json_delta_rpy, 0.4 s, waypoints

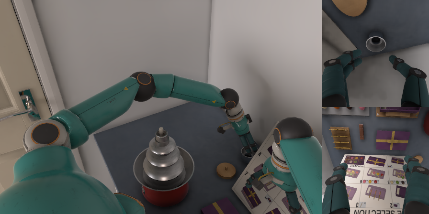R 493 -120 246, 0 0 -100, 0 100 0, 126, tips 0 -75 146, 12 74 147, -12 74 147. L 712 173 92, 37 -20 -91, 48 88 0, 63, tips 0 41 145, 12 -39 146, -12 -39 147. Base. Camera 48 -389 924, 37 70 -62, 86 -50 -5

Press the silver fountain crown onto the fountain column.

{"right": {"position": {"x": 0.1, "y": -0.1, "z": -0.3}}, "left": {"position": {"x": 0.0, "y": -0.1, "z": -5.9}, "rotation": {"roll": 0.1, "pitch": -0.1, "yaw": -0.1}, "thumb": {"thumb_x": 0.0, "thumb_y": -0.5, "thumb_z": 0.0}, "index": {"index_x": 0.0, "index_y": 0.2, "index_z": 0.0}, "middle": {"middle_x": 0.0, "middle_y": 0.3, "middle_z": 0.0}}, "base": {"forward": -0.1, "left": 0.1, "turn_left": 0.0}}
